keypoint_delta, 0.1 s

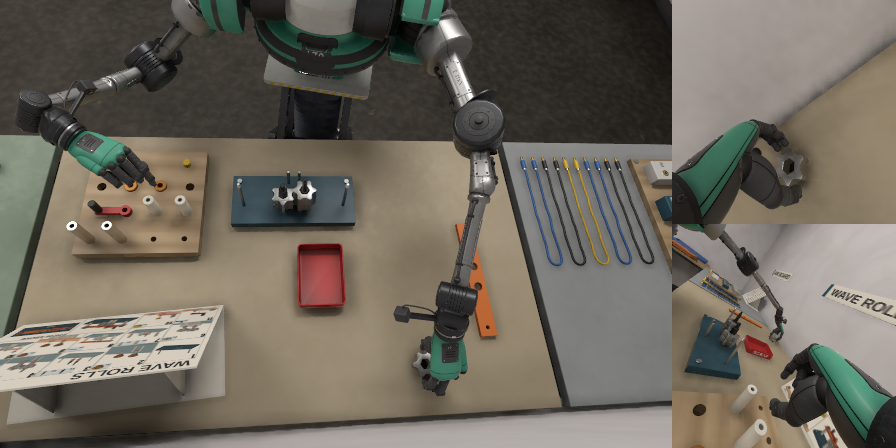R -336 754 416, 45 86 -23, 77 -51 -39, 19, tips 15 23 124, 15 71 126, 6 43 74, -10 40 66, -22 39 60. L 285 894 61, 0 100 1, -8 -1 100, 60, tips 14 -9 124, 23 -84 125, 6 -84 125, -10 -40 66, -21 -39 60. Base. Camera 924, 9 91 40, 100 -9 0

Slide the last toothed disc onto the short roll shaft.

R500500500504498499497502502t499499500i499500500m500500500r500500499l501500500 L500510500500501504500501495t500500500i500500500m500500500r500500500l500500500 B500500500
